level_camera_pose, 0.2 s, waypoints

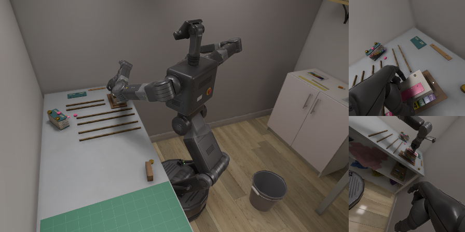R 102 845 1656, 0 100 0, -98 0 -22, 59, tips 15 -4 124, 15 97 125, 6 43 74, -10 40 66, -22 39 59. L -386 900 1472, 4 98 20, 91 -11 39, 33, tips 14 -14 111, 15 -79 114, 6 -44 65, -10 -42 57, -22 -41 52. Base. Camera 1811, 4 61 80, 100 -6 0
R526711664500600500402500478059t500500500i500500500m500500500r500500500l500500500 L403725618504598520591489539033t500500500i500500500m500500500r500500500l500500500 B500500500

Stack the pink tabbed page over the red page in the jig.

L403725618504598520591489539029t501497499i501502500r500501500l501501501
